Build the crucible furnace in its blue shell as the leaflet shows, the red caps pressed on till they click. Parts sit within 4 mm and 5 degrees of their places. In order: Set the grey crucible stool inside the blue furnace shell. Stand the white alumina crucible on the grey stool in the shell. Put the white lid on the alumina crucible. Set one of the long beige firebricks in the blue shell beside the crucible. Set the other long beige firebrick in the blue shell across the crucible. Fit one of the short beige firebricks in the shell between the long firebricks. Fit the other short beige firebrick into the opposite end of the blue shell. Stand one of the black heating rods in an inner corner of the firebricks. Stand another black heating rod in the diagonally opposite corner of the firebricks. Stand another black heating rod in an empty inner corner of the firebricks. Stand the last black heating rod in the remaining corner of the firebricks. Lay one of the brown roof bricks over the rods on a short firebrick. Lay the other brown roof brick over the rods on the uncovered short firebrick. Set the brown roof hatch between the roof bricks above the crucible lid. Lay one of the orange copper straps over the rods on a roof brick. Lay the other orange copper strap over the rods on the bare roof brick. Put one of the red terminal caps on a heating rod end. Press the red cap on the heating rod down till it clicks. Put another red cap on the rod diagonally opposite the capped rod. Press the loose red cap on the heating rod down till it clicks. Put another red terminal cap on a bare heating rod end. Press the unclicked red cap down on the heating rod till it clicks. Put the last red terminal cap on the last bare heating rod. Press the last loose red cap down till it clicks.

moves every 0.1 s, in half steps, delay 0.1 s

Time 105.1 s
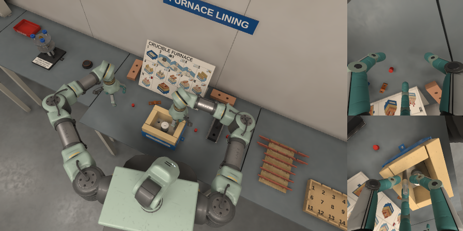C563 R521755369497600500400497491025t500480646i518510646m483510646e586702339 L433767410500600501409500542094t500555647i548472647m452473647e394699352

R503488496t500499500
R503470496
R510446497500502500500
R523428498500504500500
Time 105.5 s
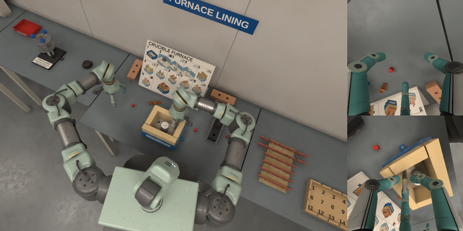C563 R521754369497600500400497491027t500479646i519511646m482511646e587702339 L433767410500600501409500542094t500555647i548472647m452473647e394699352

R551428500500510500500
R587444501500518500500
R616464502499526498500
R632480503499532498500
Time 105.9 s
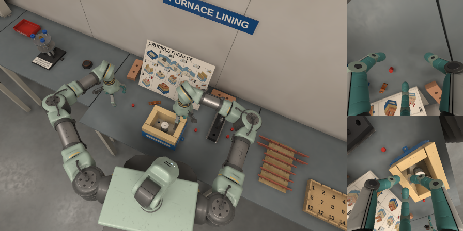C563 R527744369497600501400497495027t500478646i519511646m482511646e591695337 L433767410500600501409500542094t500555647i548472647m452473647e394699352

R638488505499536498500
R639492504498538496500
R639494504498540496500
R639496504498540496500
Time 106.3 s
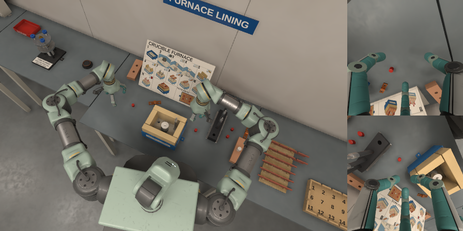C563 R548741370498600501401498514027t500478646i519511646m482511646e606693328 L433767410500600501409500542094t500555647i548472647m452473647e394699352

R637498503501538497500
R631502504501534497500
R612504502501526497500
R589510502499518498500
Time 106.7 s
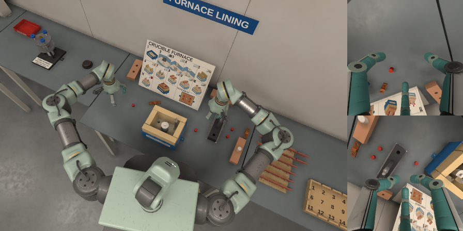C563 R570741371499600500406499534027t500478646i519511646m482511646e617692318 L433767410500600501409500542094t500555647i548472647m452473647e394699352

R560510500499512498500
hold
hold
hold
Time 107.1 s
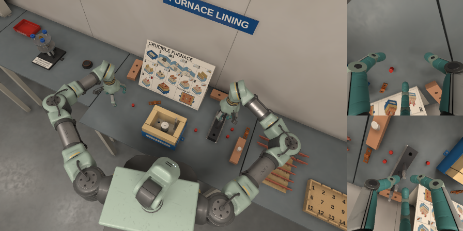C563 R582743372500600500409500542027t500478646i519511646m482511646e621692313 L433767410500600501409500542094t500555647i548472647m452473647e394699352

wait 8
R499498498
hold
hold
R499510498
R499524498
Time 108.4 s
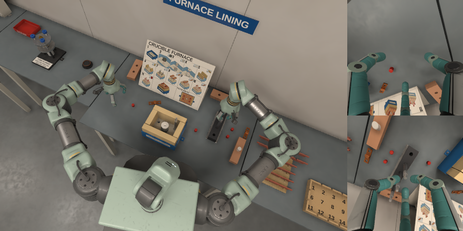C563 R582743372500600500410500543027t500478646i519511646m482511646e621692313 L433767410500600501409500542094t500555647i548472647m452473647e394699352

R499538498
R499546498
R499546498
R499544498
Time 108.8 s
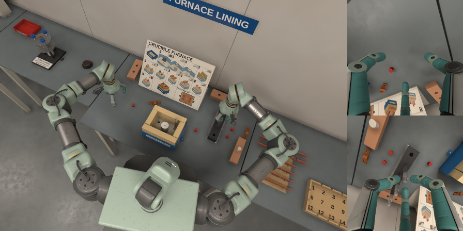C563 R582748372500600500410500543027t500478646i519511646m482511646e621695313 L433767410500600501409500542094t500555647i548472647m452473647e394699352

R499536498
R500528496
R501516497
hold
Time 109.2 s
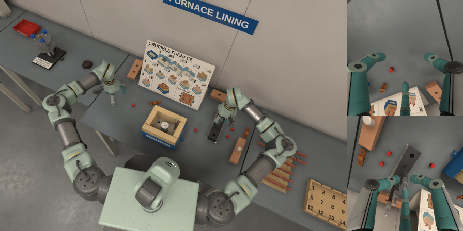C563 R582755372500600500410500543027t500478646i519511646m482511646e621699313 L433767410500600501409500542094t500555647i548472647m452473647e394699352

hold
hold
Rt500503500i497498500m503498500
Rt500504500i496498500m504497500
Rt500504500
